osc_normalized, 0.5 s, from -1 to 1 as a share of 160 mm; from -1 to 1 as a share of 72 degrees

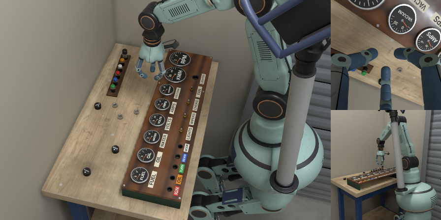R 396 -77 138, -1 -1 -100, -7 100 -1, 32, tips 0 -24 147, 21 12 146, -21 12 146. Camera 172 896 1084, 11 -65 -75, -97 -22 5

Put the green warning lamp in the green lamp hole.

[0.717, 0.025, -0.289, 0.003, 0.000, -0.443, 0.55, 0.000, 0.000, 0.000, 0.000, 0.000, 0.000, 0.000, 0.000, 0.000]
